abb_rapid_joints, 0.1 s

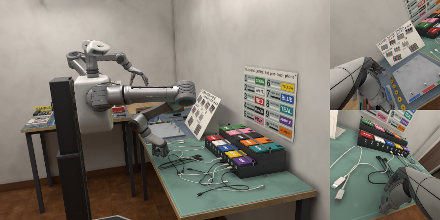R joints 87 35 -112 141 -136 98 -9, 366 -155 20, 6 13 -99, 81 -59 -2, 6, tips 17 35 122, 18 67 124, 7 47 79, -11 44 71. L joints 77 139 -72 129 -70 51 -170, 356 449 332, 0 0 -100, -100 0 0, 104, tips 9 10 133, 25 -112 135, 6 -113 135, -11 -113 131. Torso joints 712. Base. Camera 86 -1536 633, 22 95 -24, 97 -24 -5
T_ROB_R: MoveAbsJ [87.0,34.7,-112.0,141.4,-135.9,98.3,-9.0], vmax, fine, tool0;
T_ROB_R: g_MoveTo 6.1;
T_ROB_R: Set_thumb [17.1,34.7,122.2];
T_ROB_R: Set_index [18.2,67.0,123.7];
T_ROB_R: Set_middle [7.2,46.9,79.5];
T_ROB_R: Set_ring [-10.6,43.8,71.1];
T_ROB_L: MoveAbsJ [76.6,138.8,-72.3,128.8,-70.0,51.4,-169.6], vmax, fine, tool0;
T_ROB_L: g_MoveTo 103.7;
T_ROB_L: Set_thumb [8.8,9.9,133.1];
T_ROB_L: Set_index [24.9,-112.4,134.8];
T_ROB_L: Set_middle [6.5,-112.6,135.3];
T_ROB_L: Set_ring [-11.4,-113.2,131.3];
Set_torso [712.1];
Set_base [0.0,0.0,0.0];

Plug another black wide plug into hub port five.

T_ROB_R: MoveAbsJ [90.6,38.7,-108.1,141.7,-128.5,97.6,-9.2], vmax, fine, tool0;
T_ROB_R: Set_index [18.5,67.0,124.3];
T_ROB_R: Set_middle [7.1,47.0,79.8];
T_ROB_R: Set_ring [-10.6,43.8,71.2];
T_ROB_L: MoveAbsJ [76.6,138.7,-72.3,128.9,-70.1,51.4,-169.5], vmax, fine, tool0;
Set_base [-0.1,0.0,0.0];
